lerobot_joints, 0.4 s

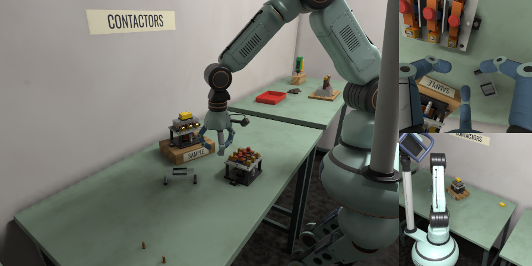R joints -41 26 104 -8 45 -27, 362 314 108, 0 -2 -100, 30 96 -2, 49, tips 0 -32 133, 28 16 133, -28 16 133. Torso joints 286. Base. Camera -38 963 512, 54 -74 -41, -81 -58 -3
{"j1.pos": -40.7, "j2.pos": 26.3, "j3.pos": 103.8, "j4.pos": -8.0, "j5.pos": 45.2, "j6.pos": -26.6, "grip.pos": 34, "thumb_x.pos": 0.0, "thumb_y.pos": -32.3, "thumb_z.pos": 133.1, "index_x.pos": 28.5, "index_y.pos": 16.4, "index_z.pos": 133.4, "middle_x.pos": -27.7, "middle_y.pos": 16.0, "middle_z.pos": 133.4, "t1.pos": 285.8, "forward.pos": 0.0, "left.pos": 0.0, "turn_left.pos": 0.0}

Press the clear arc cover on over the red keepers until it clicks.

{"j1.pos": -40.8, "j2.pos": 41.5, "j3.pos": 78.8, "j4.pos": -6.3, "j5.pos": 54.1, "j6.pos": -48.2, "grip.pos": 34, "thumb_x.pos": 0.0, "thumb_y.pos": -32.0, "thumb_z.pos": 133.7, "index_x.pos": 28.6, "index_y.pos": 16.5, "index_z.pos": 133.4, "middle_x.pos": -27.8, "middle_y.pos": 16.2, "middle_z.pos": 133.3, "t1.pos": 285.8, "forward.pos": 0.0, "left.pos": 0.0, "turn_left.pos": 0.0}
